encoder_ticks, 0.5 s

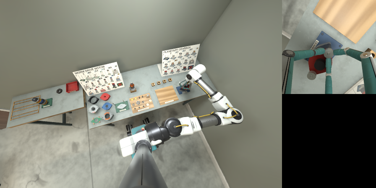R joints 95 104 -92 120 89 -90 13, 348 -592 100, 0 -1 -100, 100 4 0, 19, tips 0 -18 198, 12 11 198, -13 6 198. Torso joints 310. Base. Camera 85 -30 1009, 34 -11 -93, -33 -94 -1
3131,3234,1006,3410,3058,1026,2200,19,0,-18,198,12,11,198,-13,6,198,310,0,0,2048

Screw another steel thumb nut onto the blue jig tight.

3132,3230,1002,3409,3059,1026,3022,4,0,-5,194,-4,-1,192,5,-4,191,310,0,0,2048
